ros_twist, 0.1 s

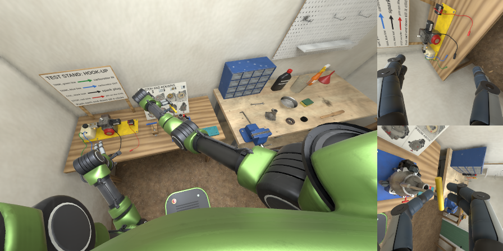R 689 0 1155, 35 -76 -55, 24 -50 83, 26, tips 0 -22 145, 12 21 146, -12 21 146. L 426 386 1147, 69 33 -65, -58 -28 -76, 126, tips 0 75 145, 12 -74 147, -12 -74 147. Base. Head -12 58. Camera 102 -12 1834, 52 -11 -85, -21 -98 0

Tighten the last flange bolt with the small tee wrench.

right_twist: {linear: {x: -0.012, y: 0.002, z: 0.102}, angular: {x: 0.05, y: 0.02, z: 0.36}}
right_gripper: {position: 0.026}
right_thumb: {thumb_x: 0.000, thumb_y: 0.000, thumb_z: 0.000}
right_index: {index_x: 0.000, index_y: 0.000, index_z: 0.000}
right_middle: {middle_x: 0.000, middle_y: 0.000, middle_z: 0.000}
left_twist: {linear: {x: 0.000, y: 0.000, z: 0.000}, angular: {x: 0.00, y: 0.00, z: 0.00}}
left_gripper: {position: 0.126}
left_thumb: {thumb_x: 0.000, thumb_y: 0.000, thumb_z: 0.000}
left_index: {index_x: 0.000, index_y: 0.000, index_z: 0.000}
left_middle: {middle_x: 0.000, middle_y: 0.000, middle_z: 0.000}
cmd_vel: {linear: {x: 0.000, y: 0.000}, angular: {z: 0.00}}
head: {pan: 0.00, tilt: 0.00}
